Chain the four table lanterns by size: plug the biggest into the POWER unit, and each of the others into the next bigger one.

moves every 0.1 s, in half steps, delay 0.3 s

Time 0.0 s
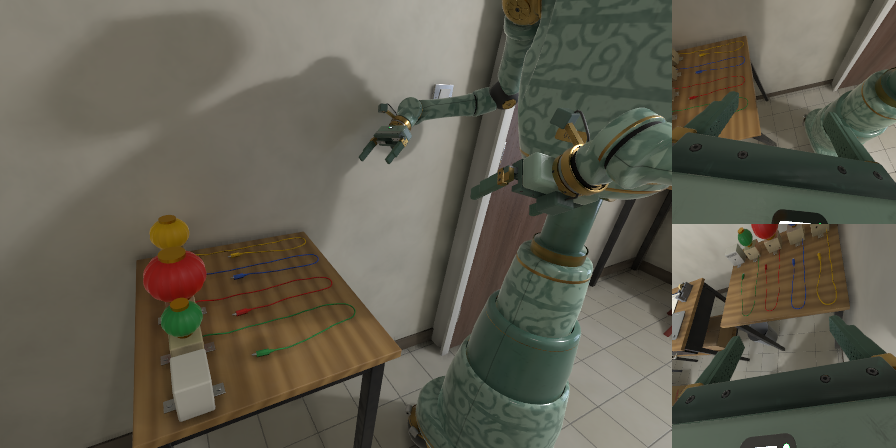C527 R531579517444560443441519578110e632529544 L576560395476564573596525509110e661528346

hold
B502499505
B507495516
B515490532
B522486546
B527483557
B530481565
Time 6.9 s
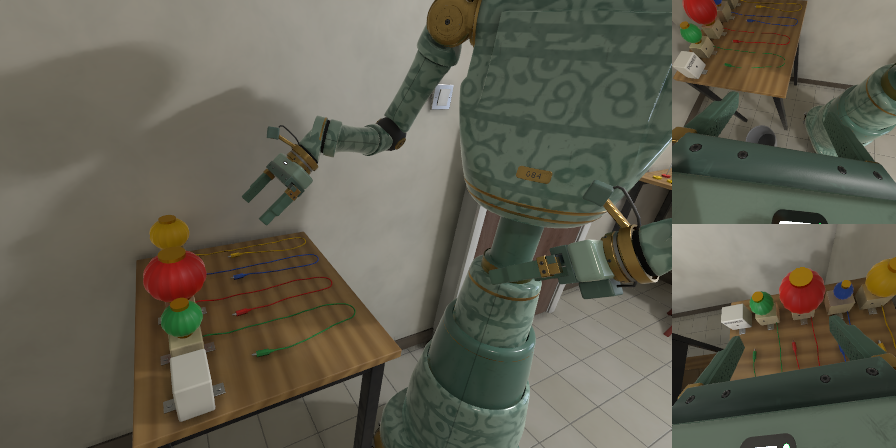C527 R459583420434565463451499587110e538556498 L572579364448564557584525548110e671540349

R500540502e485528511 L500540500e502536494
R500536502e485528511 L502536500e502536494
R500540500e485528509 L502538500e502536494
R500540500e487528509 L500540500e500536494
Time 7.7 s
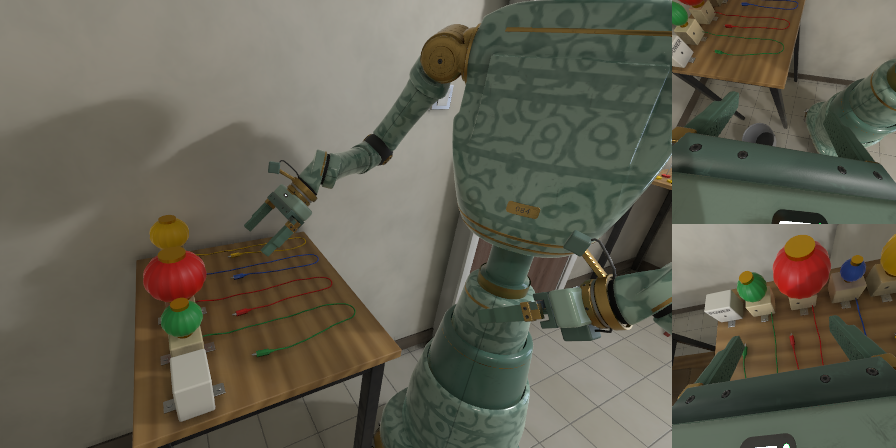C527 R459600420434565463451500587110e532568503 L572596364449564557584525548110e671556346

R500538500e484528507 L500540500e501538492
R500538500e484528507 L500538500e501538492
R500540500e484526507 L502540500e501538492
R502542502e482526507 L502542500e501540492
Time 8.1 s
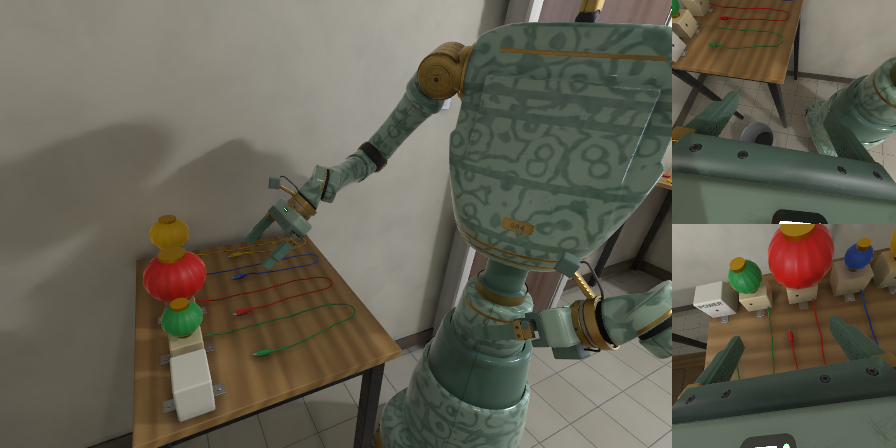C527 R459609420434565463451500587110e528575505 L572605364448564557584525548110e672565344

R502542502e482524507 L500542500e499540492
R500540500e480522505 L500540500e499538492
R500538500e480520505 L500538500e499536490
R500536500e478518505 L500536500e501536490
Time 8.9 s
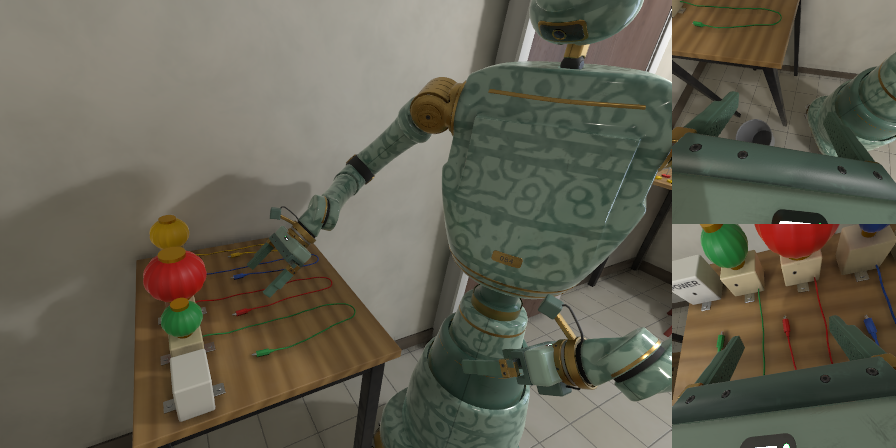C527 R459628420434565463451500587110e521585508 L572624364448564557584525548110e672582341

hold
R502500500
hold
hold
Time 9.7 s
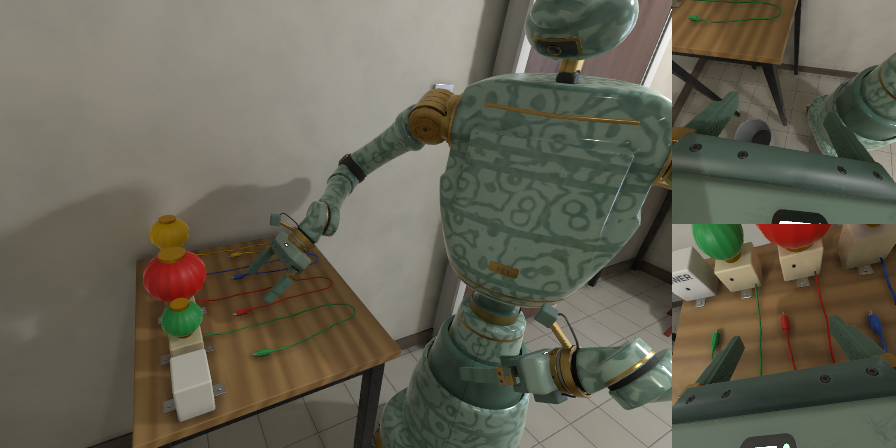C527 R459631420434565463451500587110e516585509 L572627364448564557584525548110e672585339

Re562556474
R500500500e560552468
R500500498e561550460
Re561546456
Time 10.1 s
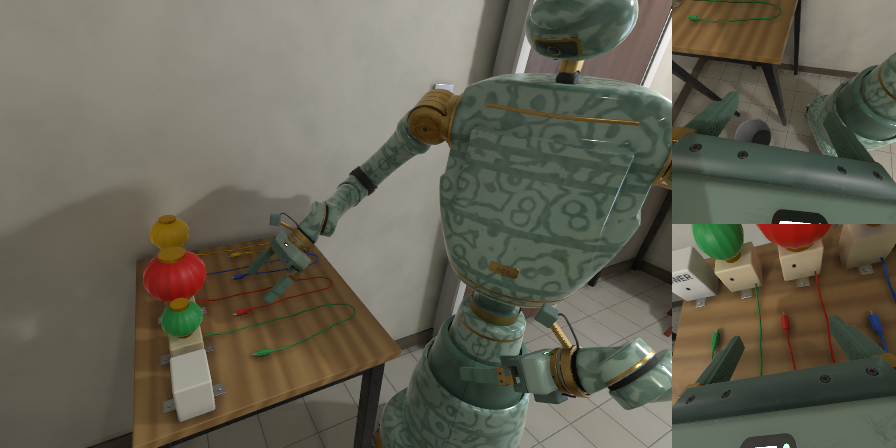C527 R459631420434565463451500587110e524594507 L572627364448564557584525548110e672585339

Re544532465
hold
hold
R496508496498500500460
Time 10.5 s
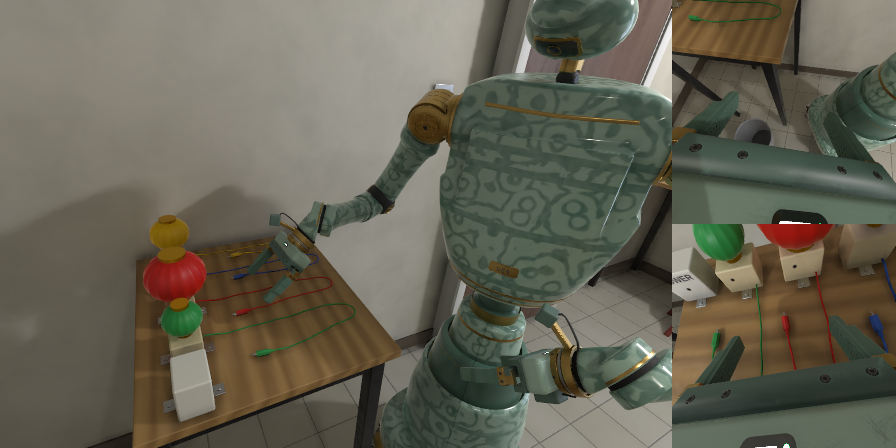C527 R459631420434565463451500587110e537604499 L572627364448564557584525548110e672585339

R489516493498500500460
R479528487500500500460
R473538486500498500460
R475538488e489504481
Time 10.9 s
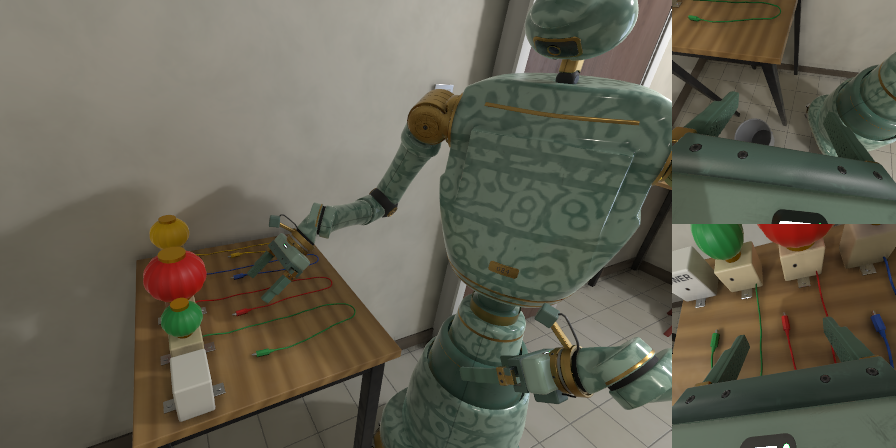C527 R459632419434565463451500587080e539606497 L572627364448564557584525548110e672585339

R481532489
R485526491
R488522495
R492518497
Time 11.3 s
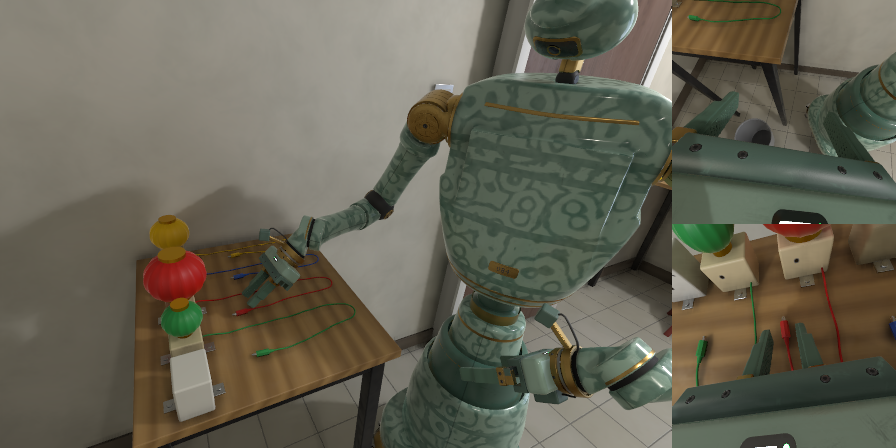C527 R453640416435565462450500587030e536606493 L572627364448564557584525548110e672585339

R494514496
R498508498
hold
hold
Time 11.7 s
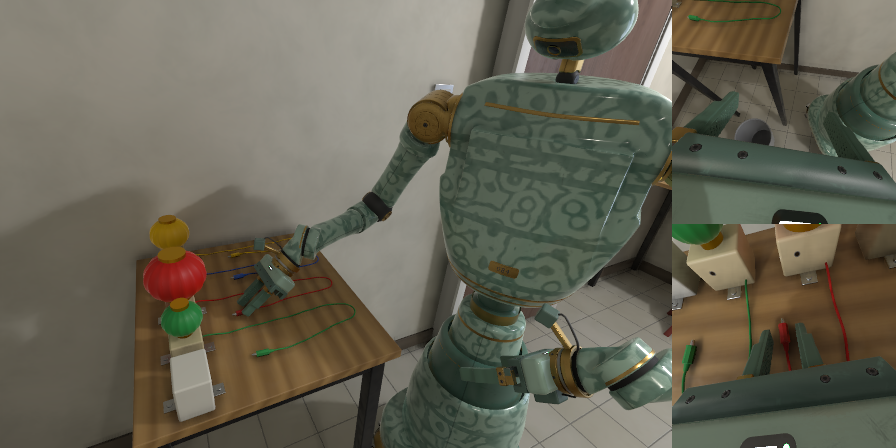C527 R451645415435565462450500587030e535607490 L572627364448564557584525548110e672585339

R500500500500500500470
hold
hold
hold
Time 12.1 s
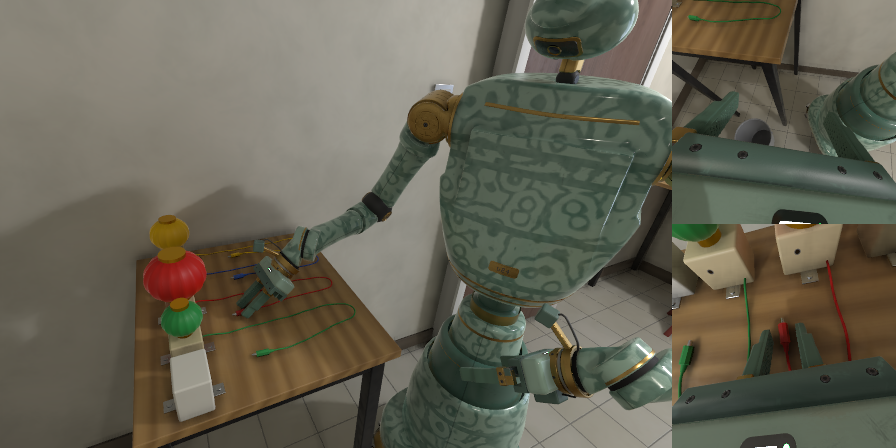C527 R450646415435565462450500586030e534607490 L572627364448564557584525548110e672585339

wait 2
R502486496
R503470486
R510452465
R517442447e501514454
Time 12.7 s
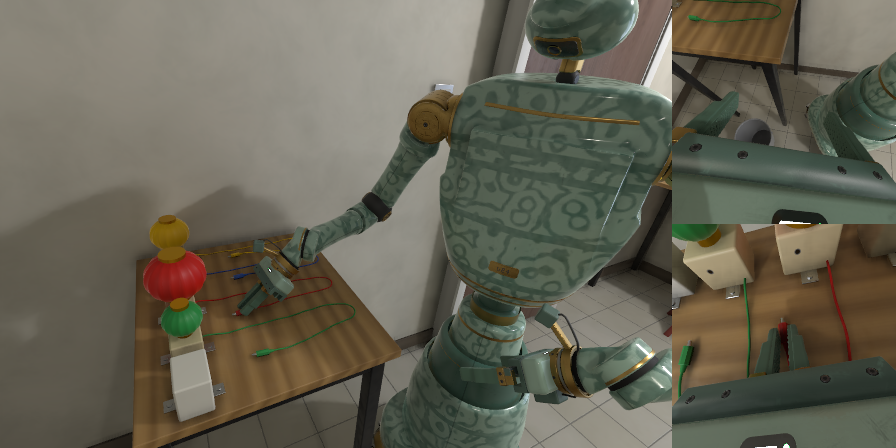C527 R450646414435565462450500587012e534607490 L572627364448564557584525548110e672585339

R527454426500504500500
R534474412500506500500
R538484405
R540492405500504500500
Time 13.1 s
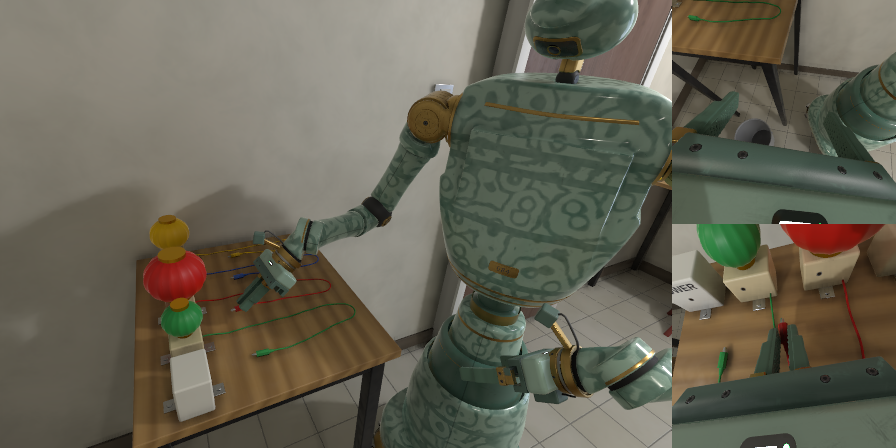C527 R452636407434565462450500586012e534608484 L572627364448564557584525548110e672585339

R534500408498506500500e522508410
R524504414
R509512427500502502500
R494520442
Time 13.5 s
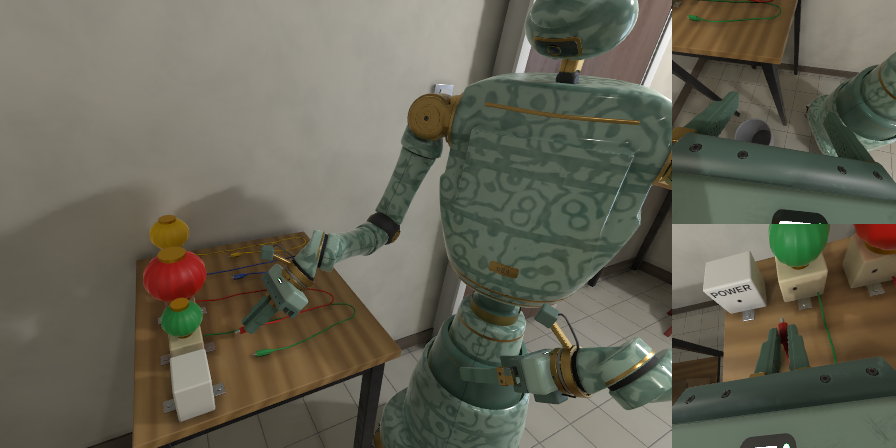C527 R461632384433565465454500589012e537612465 L572627364448564557584525548110e672585339

R485522461
R486518475
R489510487
R494506494
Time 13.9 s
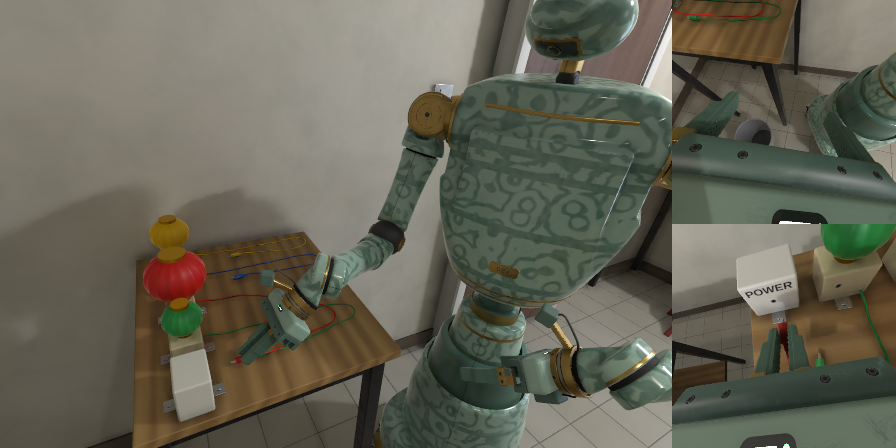C527 R462636369432565466456500590012e537611450 L572627364448564557584525548110e672585338

hold
hold
hold
hold
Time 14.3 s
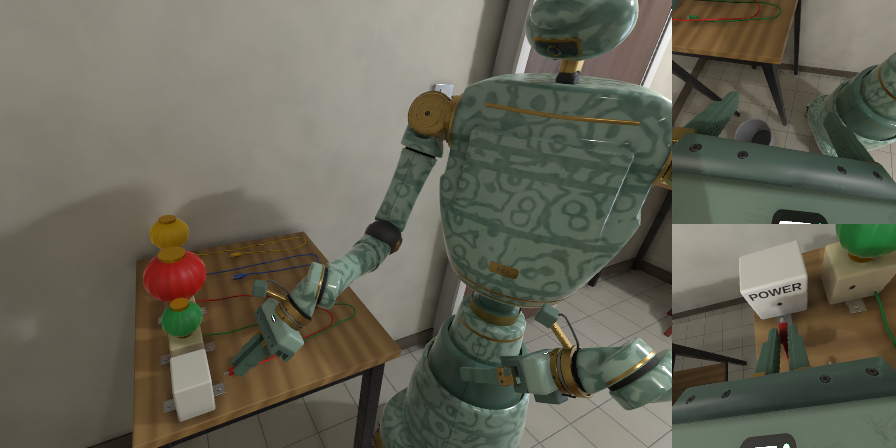C527 R460638366432565466455500589012e535609447 L572627364448564557584525548110e672585339

R490500497
R479500491500502498500
R477500489
R479500489
R486500493
R490498495
